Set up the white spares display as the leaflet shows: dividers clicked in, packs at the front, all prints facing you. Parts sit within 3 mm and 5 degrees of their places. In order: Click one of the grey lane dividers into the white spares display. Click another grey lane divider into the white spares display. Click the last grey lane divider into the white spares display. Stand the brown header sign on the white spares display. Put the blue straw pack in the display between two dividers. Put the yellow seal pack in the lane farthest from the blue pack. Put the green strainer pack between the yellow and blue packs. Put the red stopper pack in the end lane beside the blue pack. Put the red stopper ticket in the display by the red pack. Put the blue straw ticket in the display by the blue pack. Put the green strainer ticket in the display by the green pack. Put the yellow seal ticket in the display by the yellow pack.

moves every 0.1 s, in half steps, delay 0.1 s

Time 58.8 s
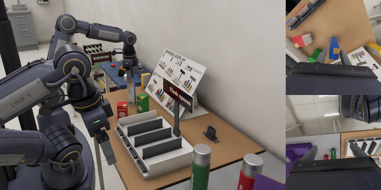C526 R474598374519598508461500592110e395572345 L480631570500600500526500596044e409551544

hold
hold
L500498500502500499483
hold
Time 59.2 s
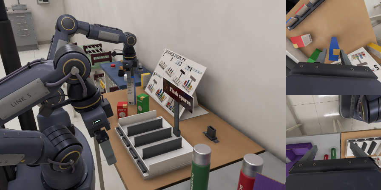C526 R473598374519598508461500592110e395572345 L480633570500600500526500596044e410551544

hold
hold
hold
hold
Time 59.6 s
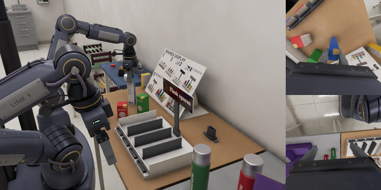C526 R473598374519598508461500592110e395572345 L480633570500600500526500596030e409551544

hold
L497498499500500500497
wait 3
L500480500
L499458498500498500500
L498430486500490500500
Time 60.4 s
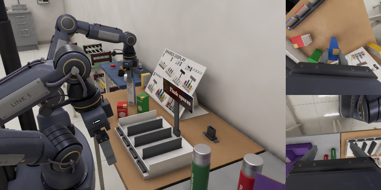C526 R474598375519598508461500592110e395572345 L480631570500600500526500596029e409551544

L496410469500478500500
L493414443500460500500
L491430420500444500500
L489452406500436500500
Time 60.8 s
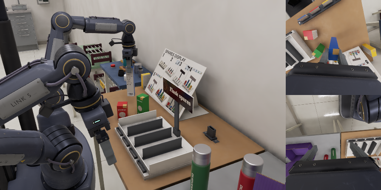C526 R473598374519598508461500592110e395572345 L479614563500600500509500600029e405547538

L489470401500432500500
L491484400497430499500
L493488400497430499500
L494492401498432501500
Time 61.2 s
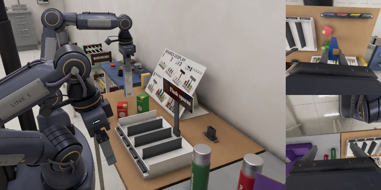C526 R473598374519598508461500592110e395572345 L477607542500600501460500592029e400543531

L496496398500430500500
L502500400500432500500
L506502400497432499500
L511502402497432499500
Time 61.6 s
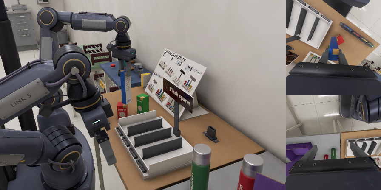C526 R473598374519598508461500592110e395572345 L477606519500600501420499560029e399541527

L513500401500430500500
L516496402500430500500
L518496401500430500500
L520504398497432499500
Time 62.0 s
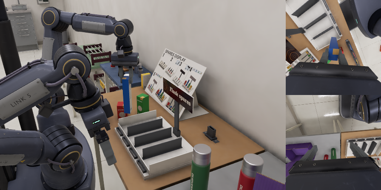C526 R473598374519598508461500592110e395572345 L479606500500600501402500519029e406540523

L519520400497438499500
L515550418499450498500e548506471
L509574443500466500500
L504578471500482500500
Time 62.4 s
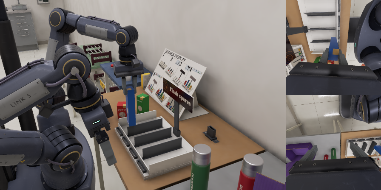C526 R474598374519598508461500592110e395572345 L484609478500600500404500471029e417541515

L500566491
L498542501
L497518504
hold
